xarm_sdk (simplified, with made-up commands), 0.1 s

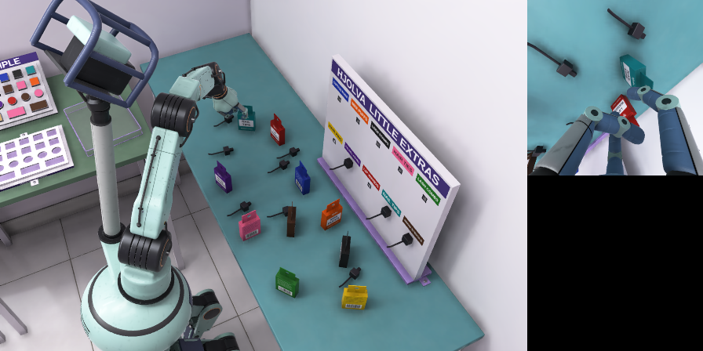R 421 456 952, 36 8 -93, 91 20 37, 40, tips 0 28 102, 25 14 147, -25 14 147. Base. Camera -35 -839 2231, 26 59 -76, 91 -42 -2
arm.set_servo_cartesian([421.1, 456.1, 951.5, 158.5, -0.1, 102.5])
arm.set_gripper_position(242)
arm.move_thumb(0.0, 28.3, 102.3)
arm.move_index(24.6, 13.9, 146.9)
arm.move_middle(-24.6, 13.6, 146.8)
base.move(0.0, 0.0, 0.0)

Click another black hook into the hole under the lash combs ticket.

arm.set_servo_cartesian([405.5, 515.7, 930.2, 161.3, -0.2, 104.5])
arm.move_thumb(0.0, 28.2, 101.8)
arm.move_index(24.7, 14.0, 146.9)
arm.move_middle(-24.1, 13.6, 147.1)
base.move(0.1, 0.0, 0.0)
